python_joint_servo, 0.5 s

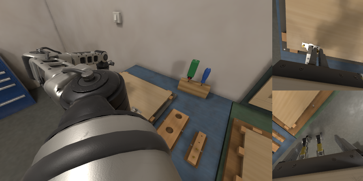R joints 100 47 -85 118 -78 98 -108, 369 -161 1049, 0 0 -100, 0 -100 0, 110. L joints 96 127 -109 79 89 -76 -16, 61 689 868, 0 -1 -100, 53 -85 1, 8. Torso joints 420. Base. Head 72 39. Camera 66 82 1305, 24 74 -63, 95 -31 0
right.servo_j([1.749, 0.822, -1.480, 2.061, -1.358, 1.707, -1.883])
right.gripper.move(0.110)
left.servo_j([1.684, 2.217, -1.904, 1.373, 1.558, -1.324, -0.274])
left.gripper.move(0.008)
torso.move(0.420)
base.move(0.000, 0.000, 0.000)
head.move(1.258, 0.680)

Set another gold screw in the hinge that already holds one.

left.servo_j([1.696, 2.214, -1.938, 1.365, 1.554, -1.297, -0.275])
left.gripper.move(0.000)
head.move(1.256, 0.680)
